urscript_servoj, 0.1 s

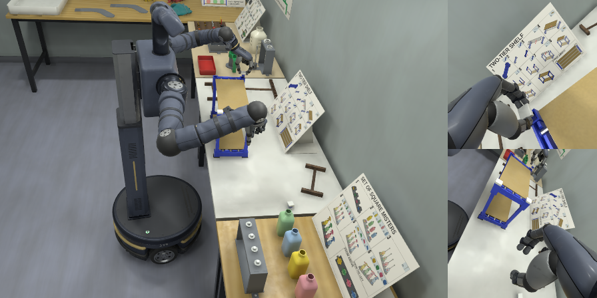R joints 83 104 -61 102 130 -92 -58, 329 -469 337, 1 0 -100, 42 91 0, 37, tips 15 20 124, 24 72 125, 6 73 125, -10 40 66, -21 39 60. L joints 76 45 -56 124 62 -93 52, 494 131 298, 4 -2 -100, -96 28 -4, 20, tips 14 -28 124, 23 -64 125, 6 -64 125, -10 -43 56, -22 -42 51. Torso joints 653. Base. Camera -127 -1542 1222, 24 73 -63, 96 -25 8
servoj([1.4448, 1.8181, -1.0692, 1.7880, 2.2643, -1.6136, -1.0183]) # right
rq_move(156) # right
set_thumb([0.015, 0.020, 0.124]) # right
set_index([0.024, 0.072, 0.125]) # right
set_middle([0.006, 0.073, 0.125]) # right
set_ring([-0.010, 0.040, 0.066]) # right
set_little([-0.021, 0.039, 0.060]) # right
servoj([1.3249, 0.7846, -0.9741, 2.1654, 1.0792, -1.6231, 0.9143]) # left
rq_move(201) # left
set_thumb([0.014, -0.028, 0.124]) # left
set_index([0.023, -0.064, 0.125]) # left
set_middle([0.006, -0.064, 0.125]) # left
set_ring([-0.010, -0.043, 0.056]) # left
set_little([-0.022, -0.042, 0.051]) # left
set_torso([0.653])
set_base([0.000, 0.000, 0.0000])

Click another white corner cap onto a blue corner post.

set_thumb([0.014, 0.020, 0.124]) # right
servoj([1.3323, 0.7737, -0.9844, 2.1581, 1.0737, -1.6555, 0.9427]) # left
rq_move(240) # left
set_thumb([0.017, -0.057, 0.113]) # left
set_index([0.022, -0.049, 0.120]) # left
set_middle([0.005, -0.050, 0.119]) # left
set_ring([-0.010, -0.044, 0.055]) # left
set_little([-0.021, -0.042, 0.051]) # left
set_base([0.000, 0.000, -0.0002])
